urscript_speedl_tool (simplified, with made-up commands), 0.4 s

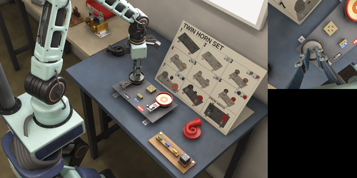R 18 978 1040, 0 100 -1, 18 -1 -98, 19. Base. Camera 1056, 0 72 69, 100 -1 0

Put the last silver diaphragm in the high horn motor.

speedl(in_tool([0.002, -0.006, -0.015, 0.00, 0.00, 0.00]), a=5)
rq_move(197)
set_base([0.000, 0.000, 0.000])
